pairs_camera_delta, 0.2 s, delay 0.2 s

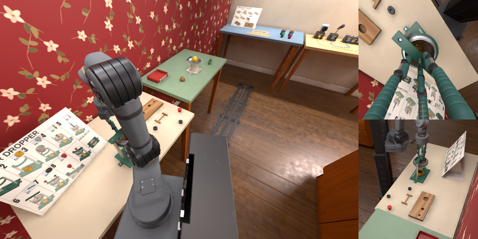R -289 45 681, -1 66 75, 85 40 -35, 38. Base. Camera 755, 0 -67 -74

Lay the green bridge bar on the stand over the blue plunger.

position x=+0 y=+7 z=+7 rotation rx=+0.0 ry=+0.0 rz=+0.1 grip=-9 | base forward=+0 left=+0 turn_left=+0.0
